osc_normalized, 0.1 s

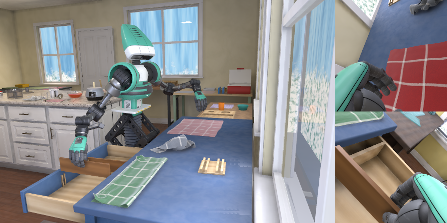R 31 -661 833, 4 2 -100, 30 -95 -1, 4, tips 14 38 124, 17 58 125, 3 55 125, -12 51 119, -27 53 109. L 428 201 959, 0 1 -100, -57 82 0, 32, tips 15 -23 124, 21 -70 125, 4 -70 125, -13 -71 122, -28 -73 110. Base. Camera 813 -1618 1329, -32 92 -20, 95 32 -3

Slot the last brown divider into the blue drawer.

[-0.001, 0.001, -0.017, 0.000, 0.000, 0.000, 1.00, 0.000, 0.000, 0.000, 0.000, 0.000, 0.000, 0.000, 0.000, 0.000, 0.000, 0.000, 0.000, 0.000, 0.000, 0.000, 0.000, 0.000, 0.000, 0.000, 0.000, 0.000, 0.32, 0.000, 0.000, 0.000, 0.000, 0.000, 0.000, 0.000, 0.000, 0.000, 0.000, 0.000, 0.000, 0.000, 0.000, 0.000, 0.000, 0.000, 0.000]
